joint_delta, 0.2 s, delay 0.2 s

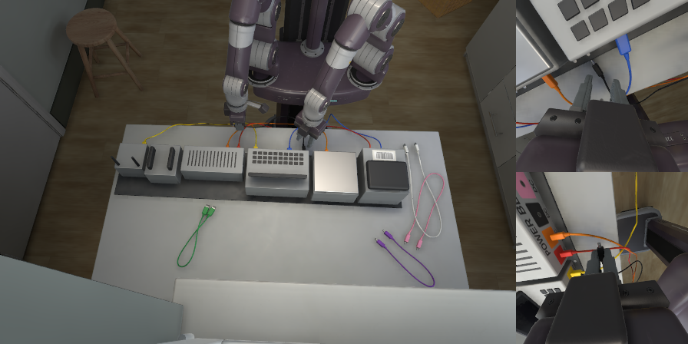R joints 18 -10 26 135 0 27 73, 261 -255 77, 1 0 -100, -100 1 -1, 10. L joints -42 8 27 118 1 22 4, 294 -22 45, 6 -6 -100, -59 -80 1, 36. Torso joints 622. Base. Camera 914 -140 1139, -41 -4 -91, -5 100 -2

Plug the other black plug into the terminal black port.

R500500500500500500500490 L496509491484475526685500 B500500500
